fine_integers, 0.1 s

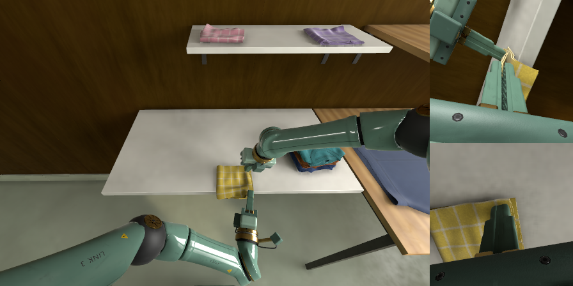R 532 -129 779, 20 20 -96, 0 -98 -20, 0. L 423 -125 777, 98 -21 1, -2 -11 -99, 3. Base. Head 0 48. Camera 154 0 1346, 67 0 -74, 0 -100 0
53244,-12856,77892,-29203,253,-3026,0,42260,-12514,77731,-11893,13134,-14447,264,0,0,0,16,8363

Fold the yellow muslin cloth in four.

53269,-12866,77863,-29212,260,-2988,0,42294,-12530,77697,-11892,13144,-14439,0,0,21,1,14,8363
